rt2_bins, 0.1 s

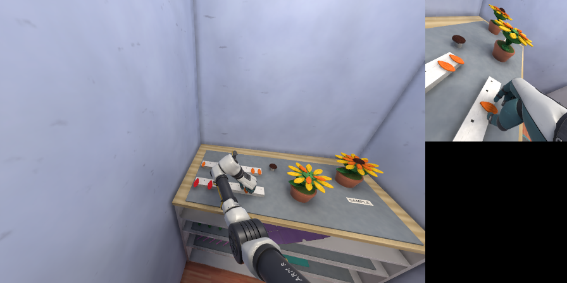R 570 -292 55, 13 -5 -99, -37 -93 0, 15, tips 16 26 125, 15 68 125, 7 44 74, -10 40 66, -21 39 59. Base. Head -10 31. Camera 88 -18 678, 84 -15 -53, -17 -99 0

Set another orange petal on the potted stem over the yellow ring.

0 128 128 126 128 128 128 215 128 128 128 128 128 128 128 128 128 128 128 128 128 128 128 128 128 128 128 128
